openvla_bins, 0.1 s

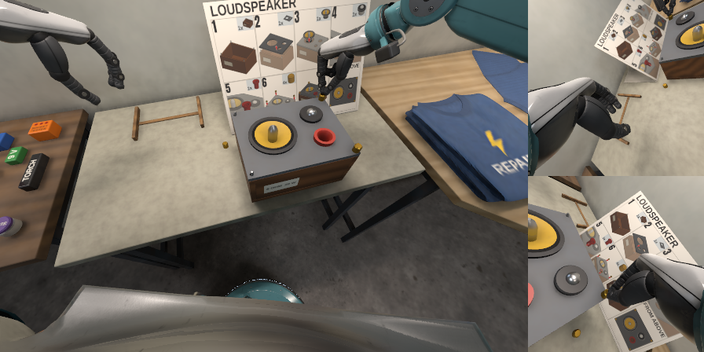R 148 -212 456, -1 50 87, -71 -61 34, 0, tips 14 42 124, 17 50 125, 7 43 66. L -290 -158 342, 0 52 86, -42 78 -47, 35, tips 15 -22 125, 21 -72 125, 4 -72 125. Base. Camera 426, 0 -51 -86

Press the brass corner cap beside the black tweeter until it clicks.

127 125 124 129 127 129 0 128 127 129 128 128 128 128 128 128 128 128 128 128 128 128 94 128 128 128 128 128 128 128 128 128 128 128 128
